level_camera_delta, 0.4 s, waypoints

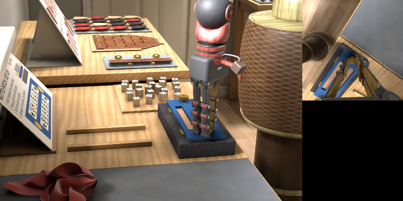R 139 489 1105, -1 100 0, -67 0 -74, 24. Camera 555, 1 36 93, 100 -1 0

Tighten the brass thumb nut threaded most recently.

R501499500500605500510
